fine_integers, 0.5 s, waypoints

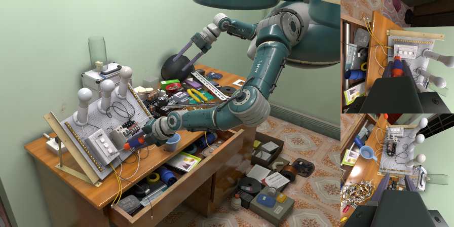R 439 96 431, 43 57 -69, 75 19 63, 42. L 340 455 278, 75 13 -65, 60 29 75, 25. Camera -317 1025 909, 56 -65 -51, -75 -66 0
43916,9606,43107,15520,23800,12053,4242,34022,45532,27828,13770,19808,7850,2523

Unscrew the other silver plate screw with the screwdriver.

43935,9617,43112,15520,23804,12044,4242,34239,45615,28045,25668,9546,12028,0
